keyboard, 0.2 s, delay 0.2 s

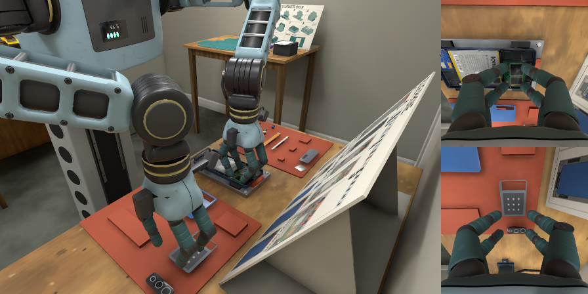R -71 341 289, 0 100 0, 75 0 -66, 39, tips 19 -28 131, 19 27 131, -19 27 131, -19 -28 131. L 43 373 516, -1 100 0, 77 1 -64, 20, tips 19 18 131, 19 -18 131, -19 -18 131, -19 18 131. Base. Camera 405, -1 51 86, 100 2 0

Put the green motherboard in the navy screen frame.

R> x1 L> z6 middle 0 -1 0
